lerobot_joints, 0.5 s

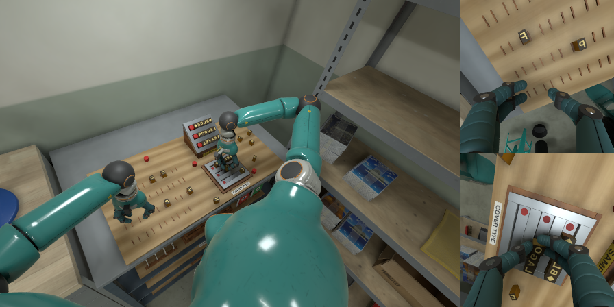R joints 64 94 -58 127 -81 81 -134, 323 -325 910, -14 4 -99, 99 7 -14, 11, tips 0 -15 145, 12 8 144, -12 17 147. L joints 107 51 -85 112 -82 78 -53, 408 69 952, 0 0 -100, -71 -70 0, 32, tips 0 25 146, 12 -24 146, -12 -24 147. Torso joints 464. Base. Camera 53 199 1657, 30 -59 -75, -81 -58 14
{"right_j1.pos": 64.0, "right_j2.pos": 93.6, "right_j3.pos": -57.8, "right_j4.pos": 127.2, "right_j5.pos": -81.5, "right_j6.pos": 81.1, "right_j7.pos": -134.5, "right_grip.pos": 8, "right_thumb_x.pos": 0.0, "right_thumb_y.pos": -15.2, "right_thumb_z.pos": 144.7, "right_index_x.pos": 11.5, "right_index_y.pos": 7.8, "right_index_z.pos": 144.5, "right_middle_x.pos": -11.5, "right_middle_y.pos": 17.4, "right_middle_z.pos": 146.9, "left_j1.pos": 106.7, "left_j2.pos": 50.5, "left_j3.pos": -85.2, "left_j4.pos": 111.7, "left_j5.pos": -82.1, "left_j6.pos": 78.4, "left_j7.pos": -52.6, "left_grip.pos": 26, "left_thumb_x.pos": 0.0, "left_thumb_y.pos": 25.4, "left_thumb_z.pos": 145.7, "left_index_x.pos": 11.5, "left_index_y.pos": -24.2, "left_index_z.pos": 146.4, "left_middle_x.pos": -11.5, "left_middle_y.pos": -23.8, "left_middle_z.pos": 146.7, "t1.pos": 464.0, "forward.pos": 0.0, "left.pos": 0.0, "turn_left.pos": 0.0}

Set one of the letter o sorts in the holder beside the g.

{"right_j1.pos": 64.1, "right_j2.pos": 97.2, "right_j3.pos": -60.5, "right_j4.pos": 133.0, "right_j5.pos": -88.8, "right_j6.pos": 75.2, "right_j7.pos": -130.7, "right_grip.pos": 0, "right_thumb_x.pos": 0.0, "right_thumb_y.pos": -9.5, "right_thumb_z.pos": 142.6, "right_index_x.pos": 11.5, "right_index_y.pos": 7.3, "right_index_z.pos": 143.8, "right_middle_x.pos": -11.5, "right_middle_y.pos": 8.1, "right_middle_z.pos": 143.3, "left_j1.pos": 106.9, "left_j2.pos": 50.6, "left_j3.pos": -85.1, "left_j4.pos": 111.8, "left_j5.pos": -82.0, "left_j6.pos": 78.5, "left_j7.pos": -52.6, "left_grip.pos": 25, "left_thumb_x.pos": 0.0, "left_thumb_y.pos": 25.6, "left_thumb_z.pos": 145.7, "left_index_x.pos": 11.5, "left_index_y.pos": -24.0, "left_index_z.pos": 146.4, "left_middle_x.pos": -11.5, "left_middle_y.pos": -23.0, "left_middle_z.pos": 146.1, "t1.pos": 463.2, "forward.pos": 0.0, "left.pos": 0.0, "turn_left.pos": 0.0}
